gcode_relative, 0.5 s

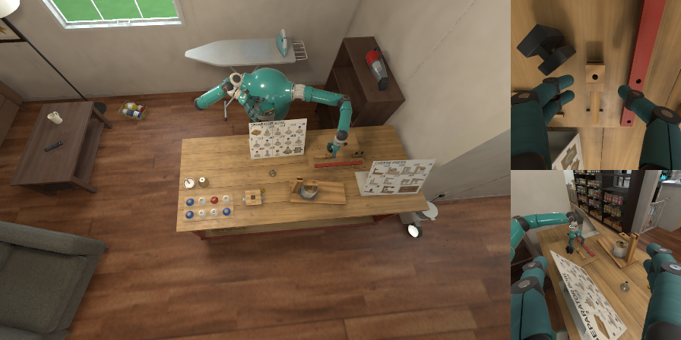R 358 25 1321, 20 93 -29, 98 -21 1, 126, tips 0 -75 146, 12 74 147, -12 74 147. L 319 576 944, 0 0 -100, 96 29 0, 59, tips 0 39 146, 12 -37 147, -12 -37 147. Base. Camera 1238 203 2351, -41 -9 -91, -24 97 1

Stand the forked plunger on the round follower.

T2 G91 G1 X-0.4 Y0.7 Z-13.6 A-0.3 B0.1 C1.0 S49.5
T2 M100 (thumb) 0.0 -5.3 0.0
T2 M100 (index) 0.0 5.3 0.0
T2 M100 (middle) 0.0 5.3 0.0
